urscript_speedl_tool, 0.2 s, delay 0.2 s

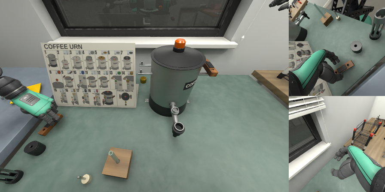R 394 32 400, -33 77 55, 91 11 40, 35, tips 15 22 125, 24 71 126, 7 72 125, -10 40 66, -21 39 60. L -414 379 227, -24 97 6, -94 -25 23, 39, tips 16 -20 125, 24 -74 126, 6 -73 125, -10 -40 66, -22 -39 59. Base. Head 2 30. Camera 1168, -1 72 69, 100 1 0

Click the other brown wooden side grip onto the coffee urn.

speedl(in_tool([0.000, 0.000, 0.000, 0.00, 0.00, 0.00]), a=5) # right
rq_move(163) # right
set_thumb([0.000, 0.000, 0.000]) # right
set_index([0.000, 0.000, 0.000]) # right
set_middle([0.000, 0.000, 0.000]) # right
set_ring([0.000, 0.000, 0.000]) # right
set_little([0.000, 0.000, 0.000]) # right
speedl(in_tool([0.000, -0.012, 0.062, 0.00, 0.00, 0.00]), a=5) # left
rq_move(168) # left
set_thumb([0.001, 0.013, 0.001]) # left
set_index([0.000, 0.000, 0.000]) # left
set_middle([0.000, 0.000, 0.000]) # left
set_ring([-0.005, 0.001, 0.001]) # left
set_little([0.000, 0.000, 0.000]) # left
set_base([0.000, 0.000, 0.00])
set_head([0.00, 0.00])
